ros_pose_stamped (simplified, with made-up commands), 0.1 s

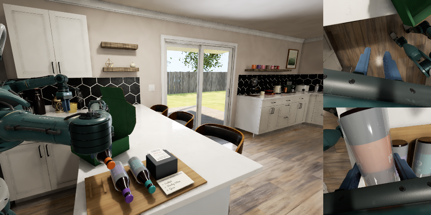R 337 -266 134, -2 -1 -100, 95 -31 -1, 64. L 433 279 253, 0 -8 -100, -77 -63 6, 28. Base. Camera -3 -851 466, 79 58 -20, 59 -81 -1
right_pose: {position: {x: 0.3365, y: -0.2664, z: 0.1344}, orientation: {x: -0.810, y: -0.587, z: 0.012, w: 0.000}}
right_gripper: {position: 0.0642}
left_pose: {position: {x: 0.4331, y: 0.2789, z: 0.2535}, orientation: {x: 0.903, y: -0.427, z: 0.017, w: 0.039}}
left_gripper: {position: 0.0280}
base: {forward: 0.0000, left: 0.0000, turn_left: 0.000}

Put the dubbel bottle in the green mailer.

right_pose: {position: {x: 0.3802, y: -0.2259, z: 0.1373}, orientation: {x: -0.780, y: -0.626, z: 0.007, w: -0.001}}
right_gripper: {position: 0.0543}
left_pose: {position: {x: 0.4326, y: 0.2791, z: 0.2536}, orientation: {x: 0.903, y: -0.427, z: 0.017, w: 0.039}}
base: {forward: -0.0001, left: 0.0000, turn_left: 0.000}
